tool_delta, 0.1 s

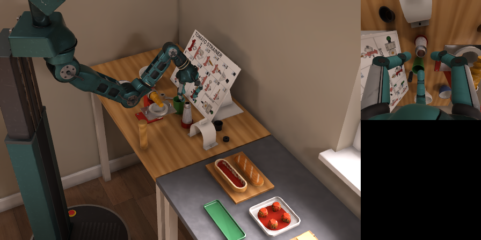R 32 1303 1779, 0 100 0, -100 0 4, 49, tips 0 -33 152, 29 17 152, -29 17 152. Base. Camera 2335, 0 63 78, 100 0 0

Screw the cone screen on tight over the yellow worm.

R502499501501500500501t500500500i500500500m500500500 B500500500
